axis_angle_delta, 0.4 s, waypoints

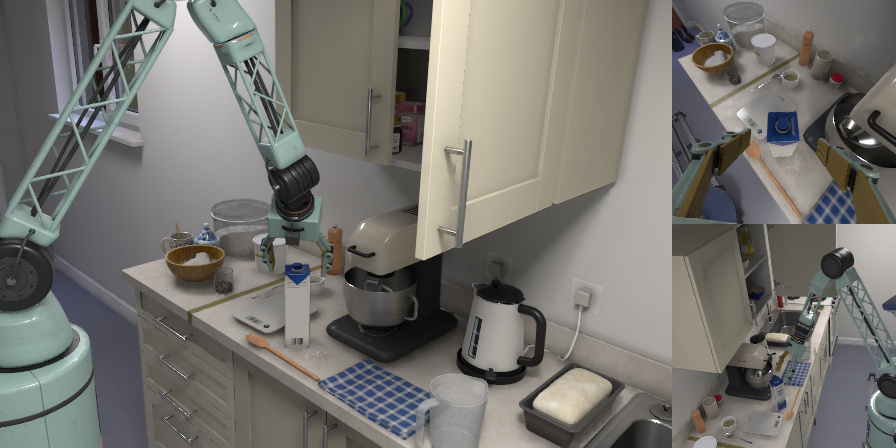R 674 -97 250, 38 38 -84, 66 -75 -5, 125. Base. Camera -318 -1223 873, 67 67 -32, 71 -70 3

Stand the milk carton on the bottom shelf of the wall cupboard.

position: -1.6 -2.0 -1.1; rotation: 0.55 -0.72 0.42 20.6
base: 0.0 0.0 0.0
